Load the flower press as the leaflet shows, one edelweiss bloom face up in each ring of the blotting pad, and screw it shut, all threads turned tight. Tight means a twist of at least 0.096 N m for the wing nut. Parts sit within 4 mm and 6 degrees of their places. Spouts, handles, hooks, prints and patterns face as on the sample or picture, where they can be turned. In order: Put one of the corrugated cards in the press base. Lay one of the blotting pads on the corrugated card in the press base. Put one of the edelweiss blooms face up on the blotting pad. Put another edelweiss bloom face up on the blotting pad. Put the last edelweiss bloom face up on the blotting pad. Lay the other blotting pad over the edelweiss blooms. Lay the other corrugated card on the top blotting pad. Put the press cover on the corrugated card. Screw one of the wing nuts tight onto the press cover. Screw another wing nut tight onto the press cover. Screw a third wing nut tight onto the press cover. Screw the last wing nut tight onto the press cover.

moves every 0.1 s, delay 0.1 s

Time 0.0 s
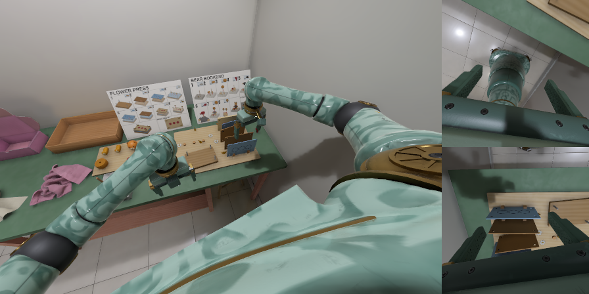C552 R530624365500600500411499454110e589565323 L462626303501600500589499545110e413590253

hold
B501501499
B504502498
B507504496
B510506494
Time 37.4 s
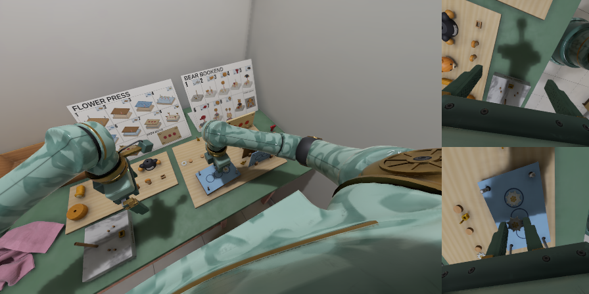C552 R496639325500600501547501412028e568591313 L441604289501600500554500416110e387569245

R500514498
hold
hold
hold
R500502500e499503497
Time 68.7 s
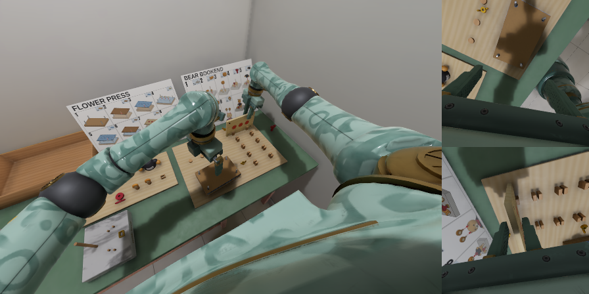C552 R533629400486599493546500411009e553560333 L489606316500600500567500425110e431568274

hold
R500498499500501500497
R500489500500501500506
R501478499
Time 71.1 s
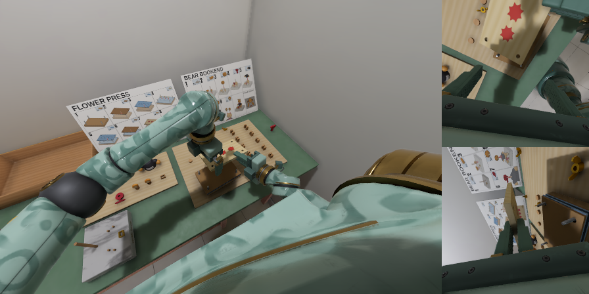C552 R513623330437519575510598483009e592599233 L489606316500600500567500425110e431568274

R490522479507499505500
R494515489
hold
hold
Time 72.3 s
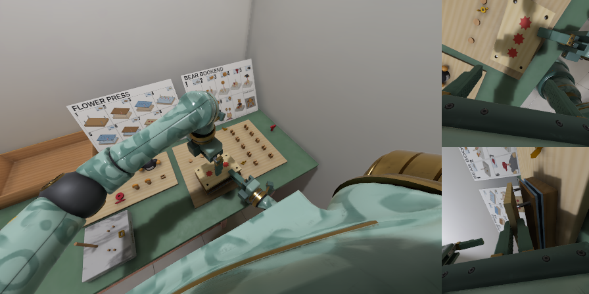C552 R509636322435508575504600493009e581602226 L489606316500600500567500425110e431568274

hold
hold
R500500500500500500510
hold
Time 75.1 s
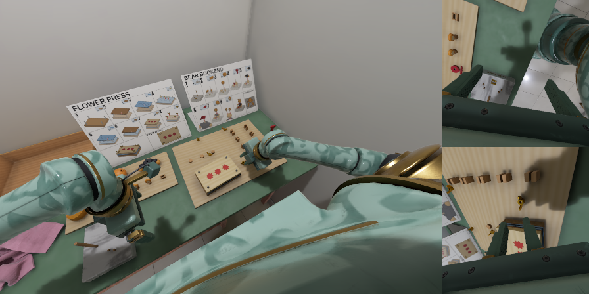C552 R525636338473592528550538422026e606581295 L450604273501600500554500416110e386568243

R504511509483506486500
R503513508483506486500
R502514506486506487500
R502513503490504491500
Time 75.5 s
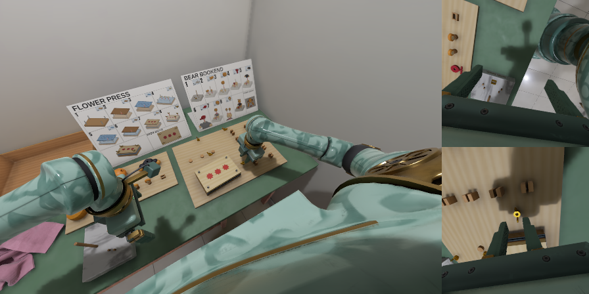C552 R526642341495600506547508412026e593585305 L450604273501600500554500416110e386568243

R502510501494502495500
hold
R500501500500500499500
hold
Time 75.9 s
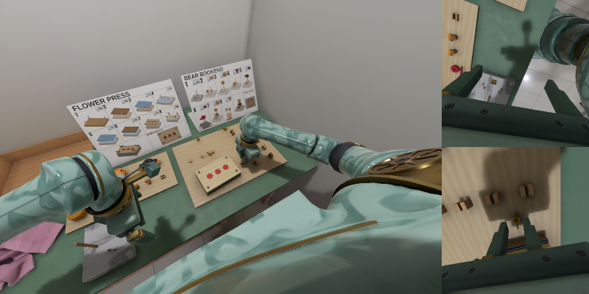C552 R526644342500600501546501411026e590586307 L449604273501600500554500416110e386568243

hold
R500506499
R500512499500501500500
R500513499
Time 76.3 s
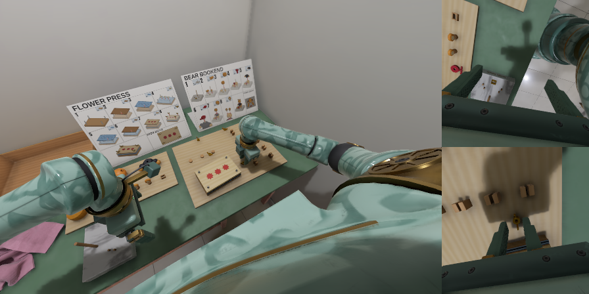C552 R526647342500600501545501411026e589588306 L449604273501600500554500416110e386568243

R499510499
R499507499
R500504499
hold
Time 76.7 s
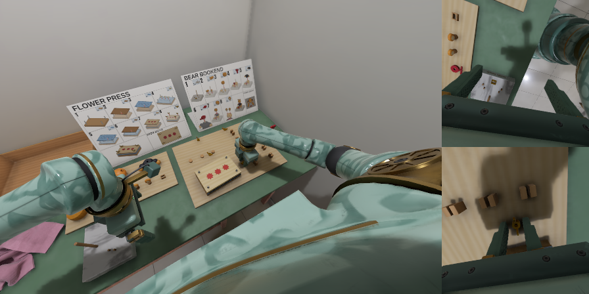C552 R526650342500600501545501411026e588589305 L450604273501600500554500416110e386568243

hold
R500500500500500500474
hold
hold
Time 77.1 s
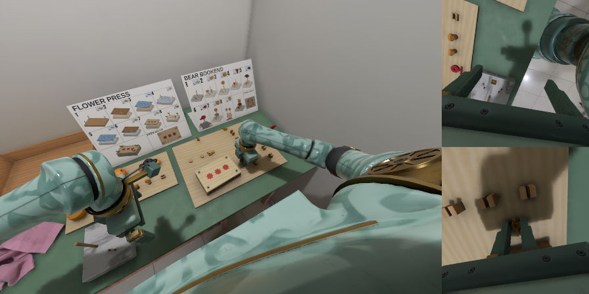C552 R526651342500600501545501411013e588589305 L450604273501600500554500416110e386568243

hold
R500498499
R500490499500499500500
R500480500e503495503
R500469499500498500500
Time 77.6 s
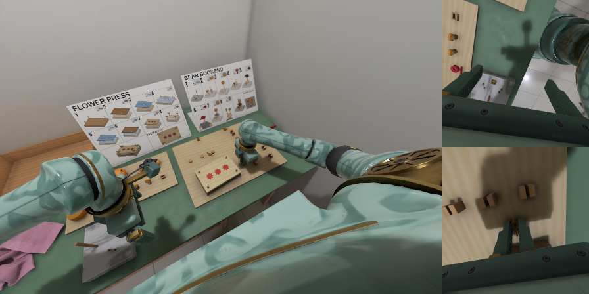C552 R526648341500600501546501411012e589588306 L450604273501600500554500416110e386568243

R497461496500497500500
R491464486500497500500
R483473475499497500500
R479482468499497500500
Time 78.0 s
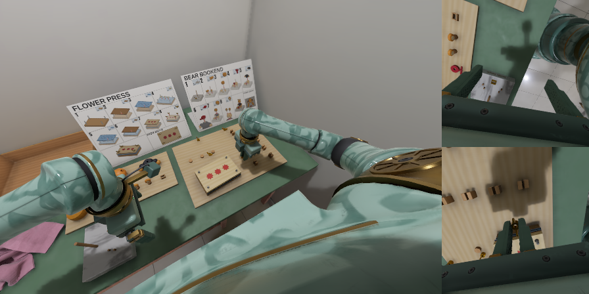C552 R523633337499600501549501413012e590583310 L449604273501600500554500416110e386568243

R478490467499497500500
R483500476500498500500
R490506487500498500500
R497506494
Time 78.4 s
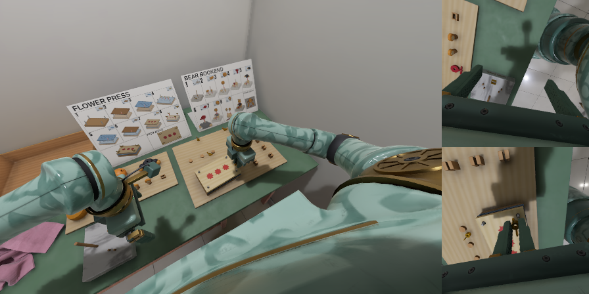C552 R515630326500600501553501415012e586585311 L450604273501600500554500416110e386568243

hold
hold
hold
R502507501
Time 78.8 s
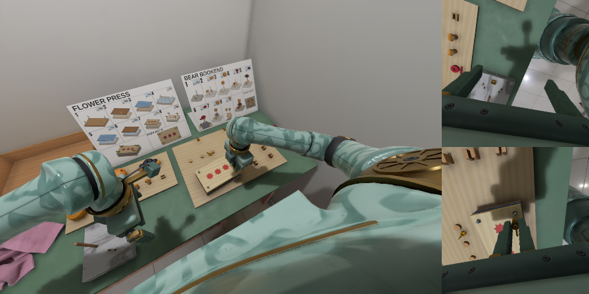C552 R515631325500600501553501415012e586585311 L450604273501600500554500416110e386568243

R504515502e502509490
R504515502
R502512501
R500509500
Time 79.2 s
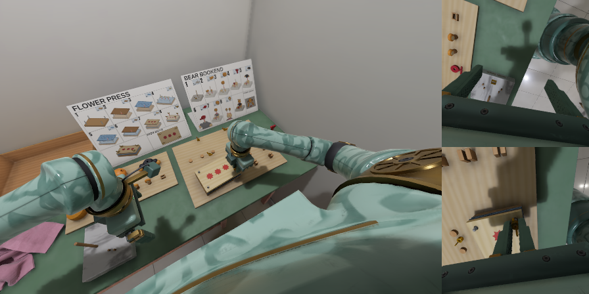C552 R516637326500600501553501415012e586588308 L449604273501600500554500416110e386568243

R500507499
R500507500
R500507500499503500500
R499503500500520500500
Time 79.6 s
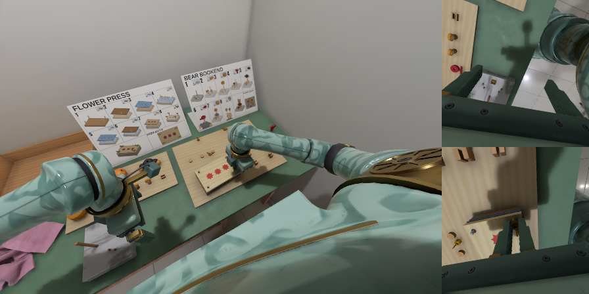C552 R516639326500600500552500415012e586589307 L449604273501600500554500416110e386568244

R499503501500538500500
R499503501500549501500e499504497
R499503501501554501500
R499503501501556501500
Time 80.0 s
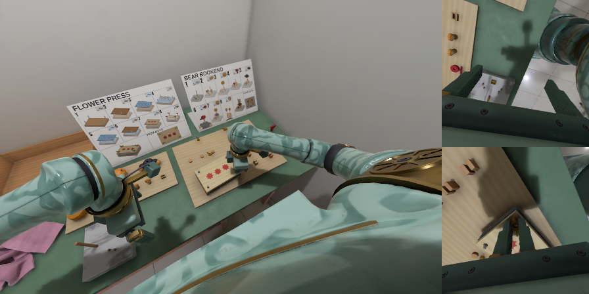C552 R516639326500600500487500401012e586589307 L449604273501600500554500416110e386568244

R499503501500556501500e499503497
R499503501501556501500
R499503501501556501500
R499503501501556501500e499504496
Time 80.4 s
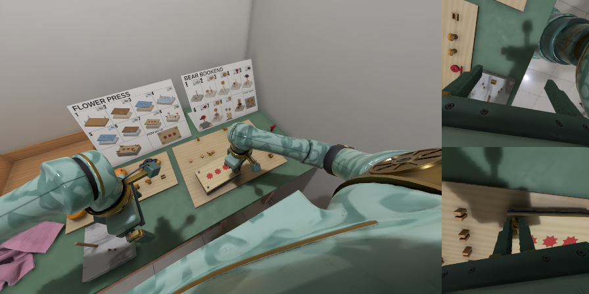C552 R516639326500600500418500443012e586589307 L449604273501600500554500416110e386568244

R499503501501555501500
R499503501501556501500
R499503501501555501500
R500503501501545501500e500504496
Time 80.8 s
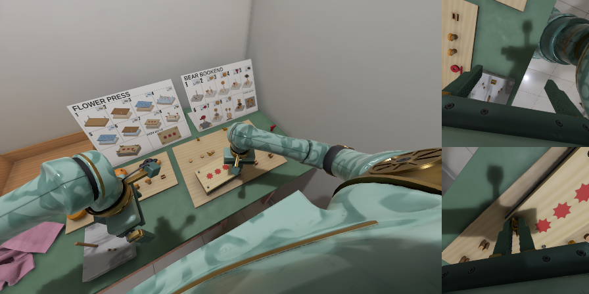C552 R516639326500600499402500522012e586589307 L449604273501600500554500416110e386568244

R500503501501534500500
R500503501501518500500
R500503501501506500500
hold
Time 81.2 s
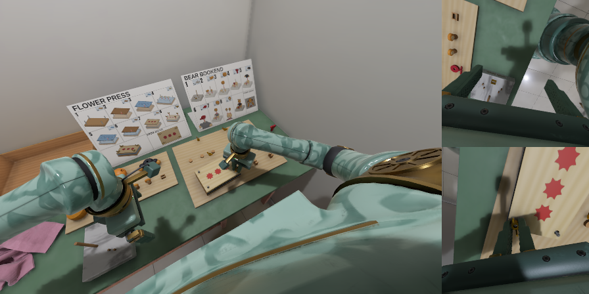C552 R516639326500600499414500551012e585590306 L449604273501600500554500416110e386568244

hold
R500500500500500500500
hold
hold
hold
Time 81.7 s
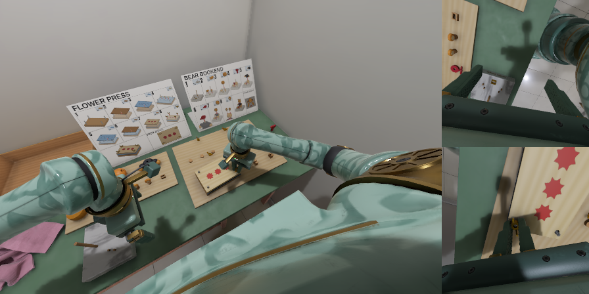C552 R516639326500600499414500551012e586590306 L450604273501600500554500416110e386568244

R500501501501499500530
R500503501501497500500
R500503501501490500500
R500500500501482500500
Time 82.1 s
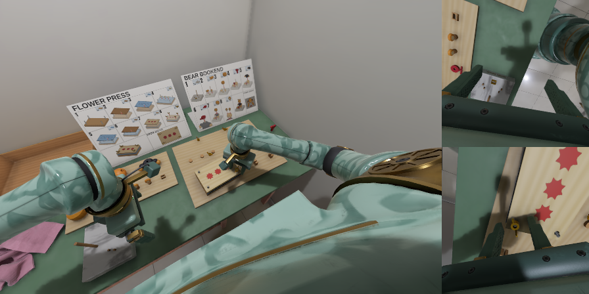C552 R516640326500600500410500545042e586590305 L450604273501600500554500416110e386568243

R500499499500474500500
R500498499500467500500
R500498500500457500500e500500500
R500498500500449499500
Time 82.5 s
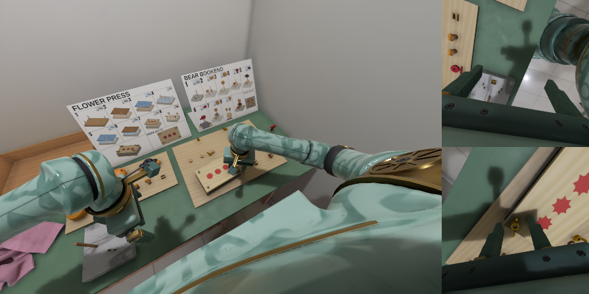C552 R516639326499600501400499496042e586590306 L450604273501600500554500416110e386568243

R500499499500445499500
R500498500500445500500e500500500
R500498500500445500500
R499498499500445499500
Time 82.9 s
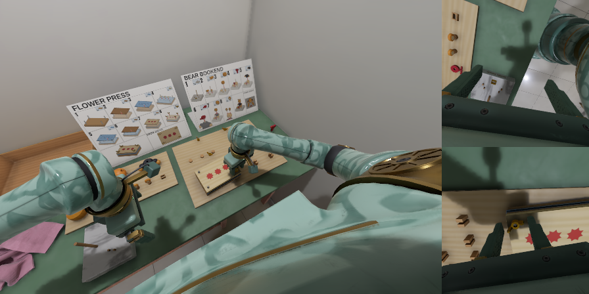C552 R516638326499600501436500423042e586589306 L450604273501600500554500416110e386568244

R500499500500445499500e499499501
R500499500500445499500
R500500499500445499500
R500500500500445499500e499501499
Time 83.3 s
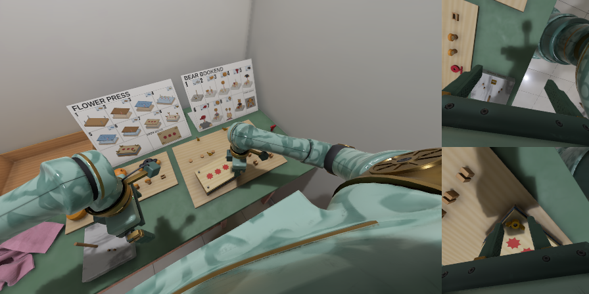C552 R516638326500600501515501401042e586589307 L450604273501600500554500416110e386568244

R500500500499446499500
R500500499499447500500
R500500500500459500500
R501500500500473500500e500502499
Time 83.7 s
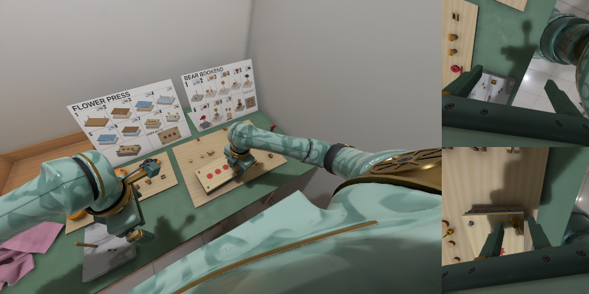C552 R516638326500600500578500437042e586588307 L450604273501600500554500416110e386568243

R500499500500487500500
R500499499500496500467
R500499500500501500500
R500500500500504500500
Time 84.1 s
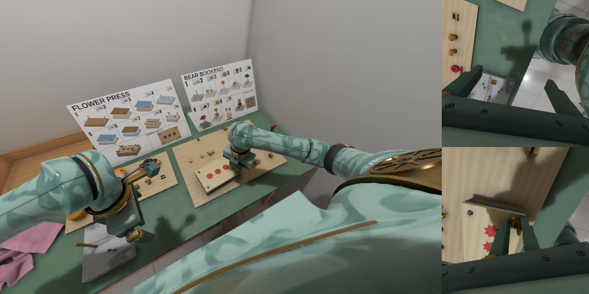C552 R516638326500600500584500446013e586589307 L450604273501600500554500416110e386568244

R500500500500511500500
R500500500500519500500
R500500499501532500500
R500500499501545500490e500501498
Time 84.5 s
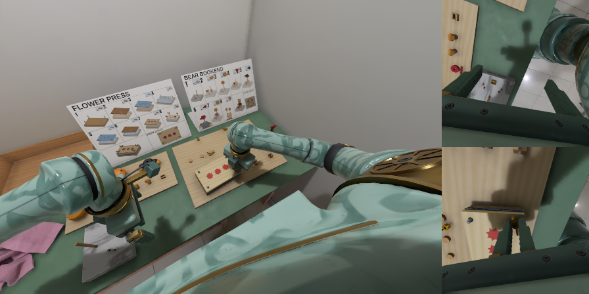C552 R516638326500600501564501423013e586588307 L450604273501600500554500416110e386568244

R500500500500551501500
R500500500500554501500
R500500500500555501500e500502498
R500500500501554501500
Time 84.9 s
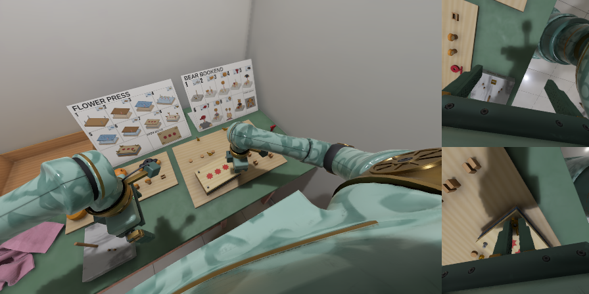C552 R516638326500600500489500401012e586589307 L450604273501600500554500416110e386568243

R500500500501555501500
R500500500501555501500e501502498
R500500500501555501500
R500500500501555501500
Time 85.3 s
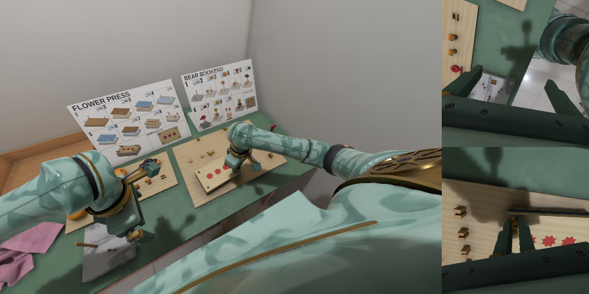C552 R516638326500600500419500441012e586589307 L450604273501600500554500416110e386568243

R500500500501555500500e500501498
R500500500501555500500
R500500499501556501500
R500500499501554501500e500502499
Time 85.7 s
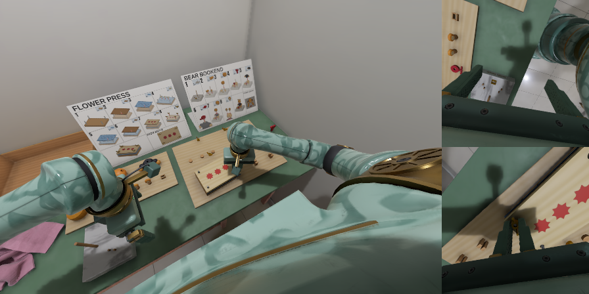C552 R516638326500600500402500521012e586589306 L449604273501600500554500416110e386568243

R500500500501545500500
R500500500500533500500
R500500500501518501500
R500500500501506500500
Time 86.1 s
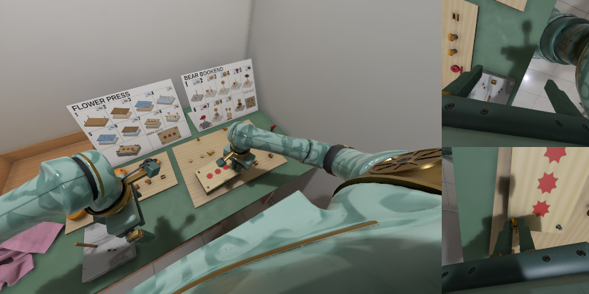C552 R516638326500600500425500566012e586589306 L450604273501600500554500416110e386568244

hold
hold
R500500500500499501530
R500500500500496500500
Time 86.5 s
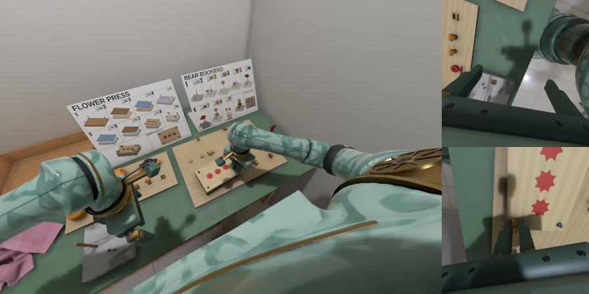C552 R516638326500600500425500566024e586589307 L450604273501600500554500416110e386568244

R500500500501489500500
R500500499501482500500
R500500499500473500500e500502498
R500499500500464500500
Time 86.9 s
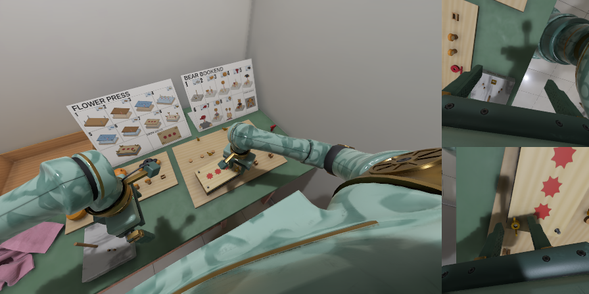C552 R516638326500600501410499543042e586589306 L450604273501600500554500416110e386568244

R500499500500456499500
R500500500500449499500e499500500
R500500500500446499500
R500500499500445500500
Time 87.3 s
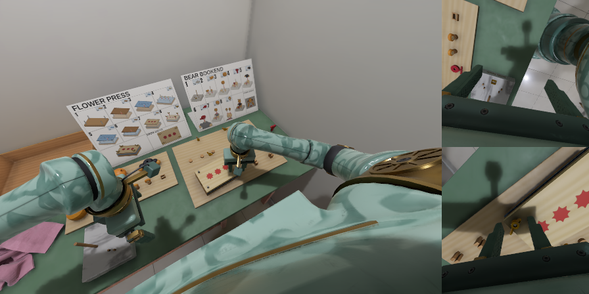C552 R516638326500600501404500471042e586589306 L450604273501600500554500416110e386568243

R500499500499445500500e500500500
R500499500500444499500
R500500500500444499500
R500500500500445499500e500500500
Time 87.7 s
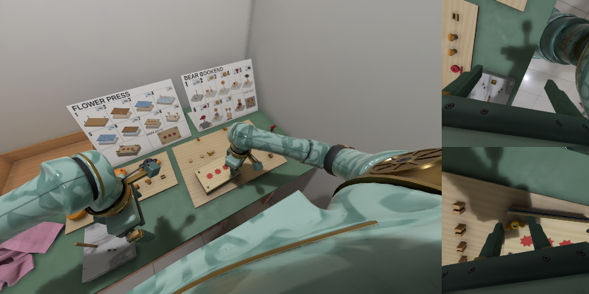C552 R516638326500600500457500410042e586589307 L450604273501600500554500416110e386568244

R500500499500445499500
R500500499500445500500
R501499500500446500500e501500500
R501499500500445499500
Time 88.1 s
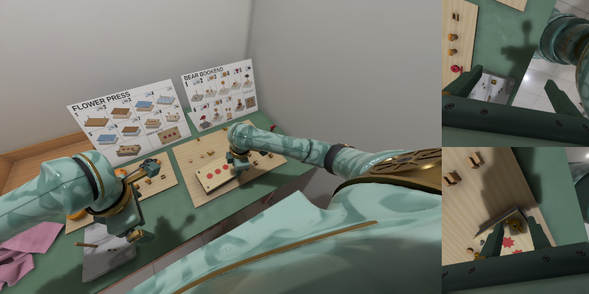C552 R516638326499600501538501407042e586589307 L450604273501600500554500416110e386568244

R500500500500445499500
R500500500500445499500e499500499
R500500499500445499500
R500500499500445500500
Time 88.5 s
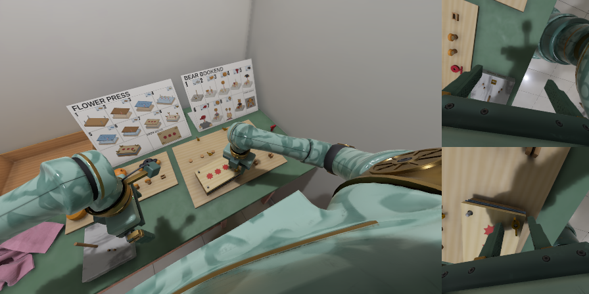C552 R516639326500600501594500466042e586589307 L450604273501600500554500416110e386568243

R500500500500444500500e501501500
R500499500500445499500
R500499499499445499500
R500499500499447500500e500500499
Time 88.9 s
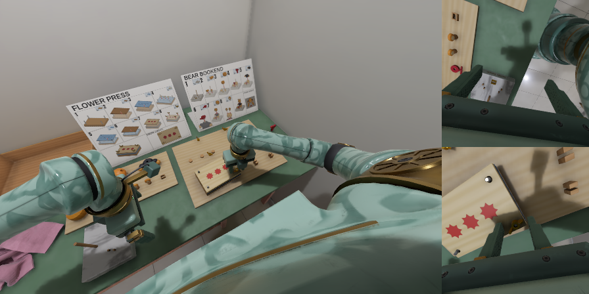C552 R516638325500600500588500547042e586588308 L450604273501600500554500416110e386568244

R500500500500458500500
R501500500500472500500
R500500500500486500500
R500500500500496500484
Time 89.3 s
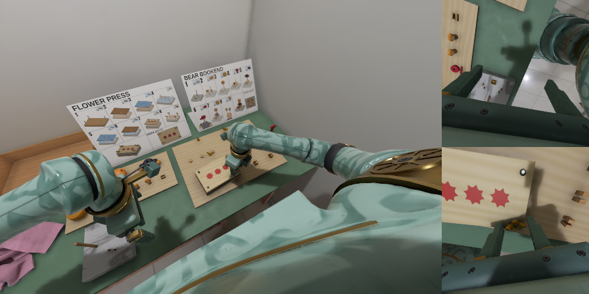C552 R516638326500600500558500582042e586588307 L450604273501600500554500416110e386568244

R500500499500501500500
R500499499500504500500
R500499499500511500500
R500499500500518500500
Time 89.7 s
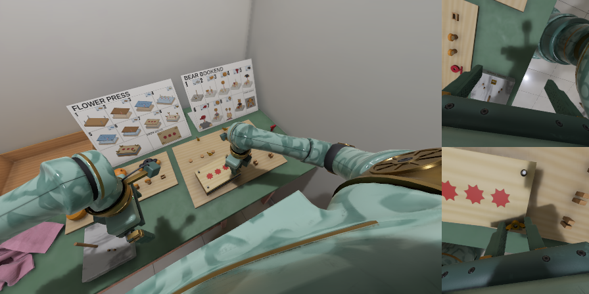C552 R516638326500600500564500577031e586588307 L450604273501600500554500416110e386568243

R500499500500527500500
R500499500501535500490e500502498
R500499500501543501500
R500499500500551501500
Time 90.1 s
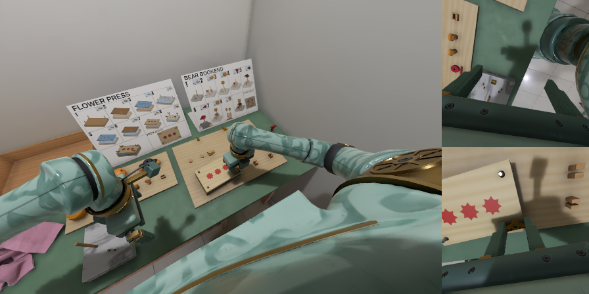C552 R516639326500600500593500536031e586589307 L450604273501600500554500416110e386568243

R500499499501554500500e500501499
R500499499501555501500
R500499500501555501500
R500499500501555501500e499501499
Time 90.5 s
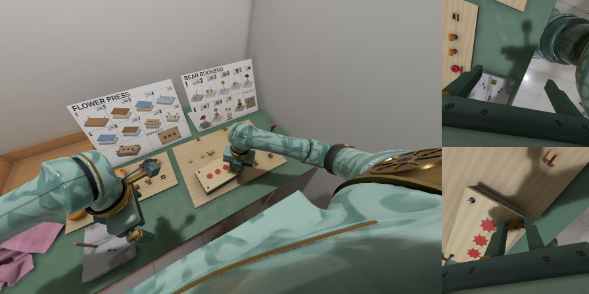C552 R516639326500600500589500455031e586589307 L450604273501600500554500416110e386568243

R500499500501555501500
R500499500501555501500
R500500500501555501500e500502499
R500500500501555501500
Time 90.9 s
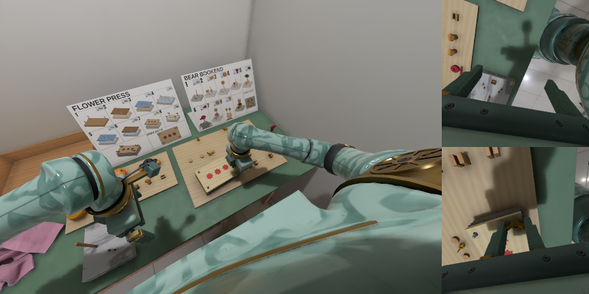C552 R516638326500600500527500404031e586589307 L450604273501600500554500416110e386568244

R500500500501555501500
R500500500501555500500e499501498
R500500500501555500500
R500500500501555500500
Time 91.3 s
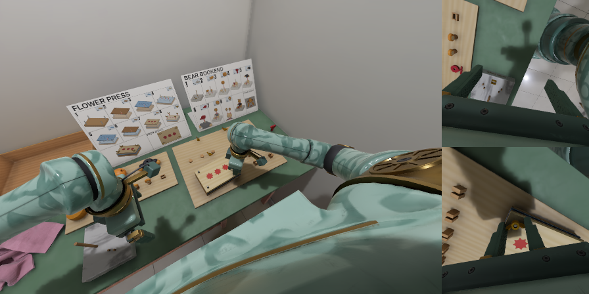C552 R516639326499600499446499416031e586589306 L450604273501600500554500416110e386568243

R500500500501555500500e500502499
R500500500502555500500
R500500500502555500500
R500500500501555500500e499502499
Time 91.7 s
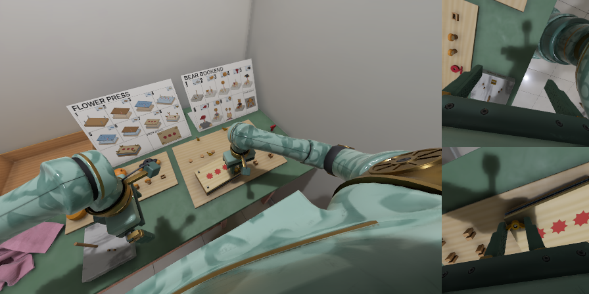C552 R516639326499600500401499483031e586589306 L450604273501600500554500416110e386568244

R500500500500555500500
R501500500500552500500
R501500500501542500500e499501499
R501500500500528499500
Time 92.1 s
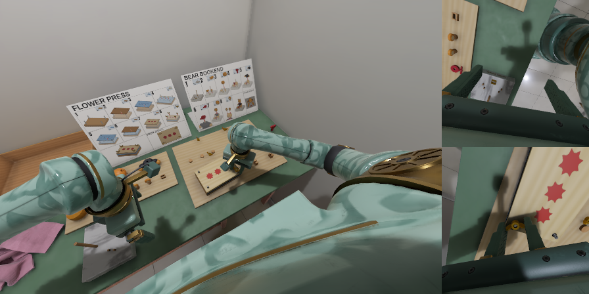C552 R516638326499600501416499555031e586590306 L450604273501600500554500416110e386568244

R500500500500514500500
hold
hold
hold
hold
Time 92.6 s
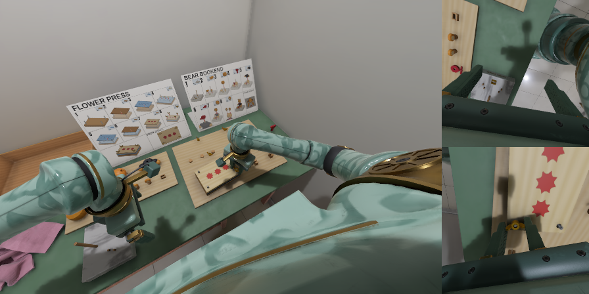C552 R516639326499600500424499565031e586590306 L450604273501600500554500416110e386568244

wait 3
R500500499500499500511
R500500499500497500500
R500500500500490499500
R500500500500481499500
R500499500500469500500
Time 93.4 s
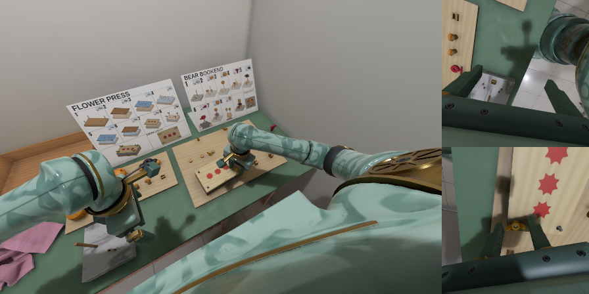C552 R516639326500600500417500556042e585590306 L450604273501600500554500416110e386568244

R501499500500459500500e501501498
R500500500500452500500
R500500499500446499500
R500500500500445499500e500499500
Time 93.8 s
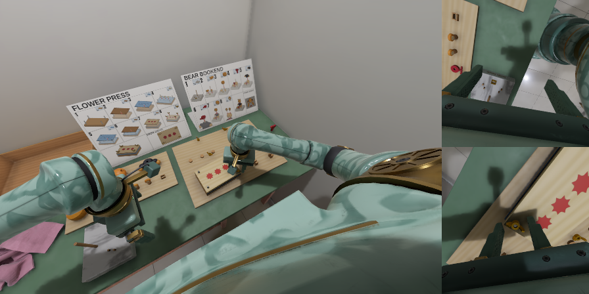C552 R516639326499600501400499494042e586589306 L450604273501600500554500416110e386568244

R500499500500445499500
R500499499499445499500
R500500500499446499500e500501500
R500500500500445500500
